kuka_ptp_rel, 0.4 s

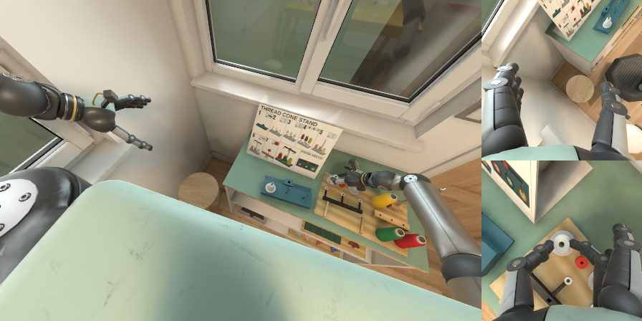R joints 31 43 -38 62 -53 -10 122, 609 -337 72, 35 36 -86, 71 -71 -1, 22, tips 0 -21 145, 23 84 143, 0 19 146, -23 81 144. L joints 84 126 -75 138 -53 22 138, 354 421 463, 55 -36 -75, -80 -49 -36, 126, tips 0 76 145, 23 -74 147, 0 -74 147, -23 -74 147. Torso joints 846. Base. Camera 117 22 837, 48 16 -86, 32 -95 0

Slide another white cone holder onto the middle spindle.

R: PTP_REL {A1 -2.67, A2 5.74, A3 -0.16, A4 19.02, A5 -5.76, A6 -1.96, A7 6.56}
R: GRIP(7.3)
R: SET_index({index_x 0.0, index_y -2.7, index_z 1.3})
R: SET_ring({ring_x 0.0, ring_y -2.4, ring_z 1.0})
L: PTP_REL {A1 -0.02, A2 -0.08, A3 0.01, A4 -0.05, A5 -0.01, A6 -0.02, A7 0.02}
